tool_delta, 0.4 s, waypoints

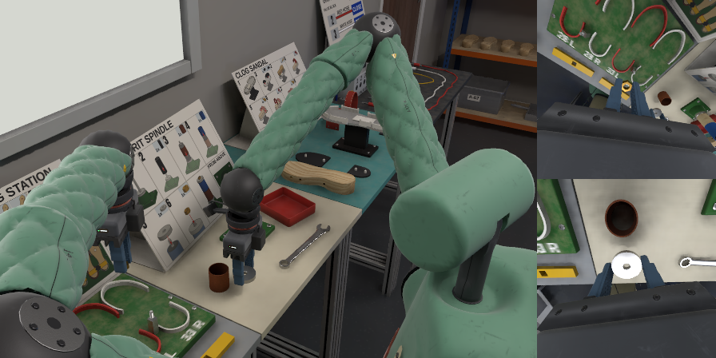R -48 762 910, 0 100 0, 33 0 94, 48. L -254 605 748, 0 100 0, 9 0 100, 16. Camera 1681, 0 50 86, 100 -1 0

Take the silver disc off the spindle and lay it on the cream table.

R500501552500500500490 L500500500500500500493
